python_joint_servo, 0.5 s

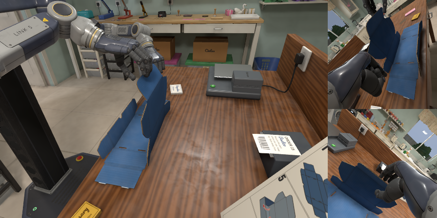R joints 26 86 -77 106 38 -78 66, 545 -10 235, 34 9 -94, 91 22 35, 34, tips 15 22 124, 22 72 126, 4 71 125, -13 72 121, -28 74 110. L joints 72 72 -87 100 97 -49 -31, 501 204 115, 17 -20 -97, -63 74 -26, 0, tips 21 -44 80, 18 -47 124, 6 -44 74, -10 -40 66, -22 -39 59. Torso joints 483. Base. Camera 782 -496 448, -27 80 -54, 95 30 -4
right.servo_j([0.453, 1.510, -1.346, 1.852, 0.661, -1.359, 1.149])
right.gripper.move(0.034)
right.move_thumb(0.015, 0.022, 0.124)
right.move_index(0.022, 0.072, 0.126)
right.move_middle(0.004, 0.071, 0.125)
right.move_ring(-0.013, 0.072, 0.121)
right.move_little(-0.028, 0.074, 0.110)
left.servo_j([1.264, 1.261, -1.523, 1.750, 1.699, -0.848, -0.548])
left.gripper.move(0.000)
left.move_thumb(0.021, -0.044, 0.080)
left.move_index(0.018, -0.047, 0.124)
left.move_middle(0.006, -0.044, 0.074)
left.move_ring(-0.010, -0.040, 0.066)
left.move_little(-0.022, -0.039, 0.059)
torso.move(0.483)
base.move(0.000, 0.000, 0.000)

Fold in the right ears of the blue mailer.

right.servo_j([0.615, 1.524, -1.183, 1.855, 0.899, -1.368, 1.028])
right.move_middle(0.004, 0.072, 0.125)
right.move_little(-0.027, 0.073, 0.110)
left.servo_j([1.263, 1.255, -1.526, 1.745, 1.700, -0.849, -0.556])
torso.move(0.484)
